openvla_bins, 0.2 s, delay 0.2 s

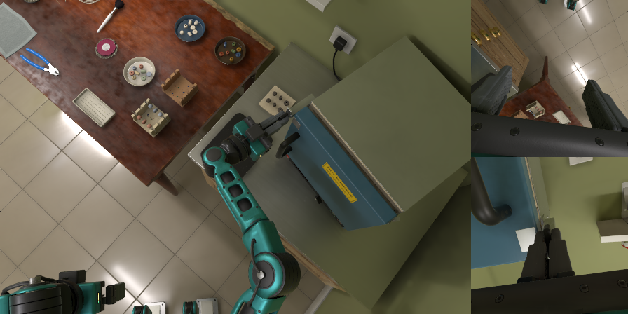R 119 -98 943, 80 -53 28, -59 -79 19, 8. L -274 262 705, 0 25 97, -100 8 -2, 94. Camera 2085, 0 -25 -97

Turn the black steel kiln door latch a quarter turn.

128 128 128 128 128 128 62 128 128 128 128 128 128 255
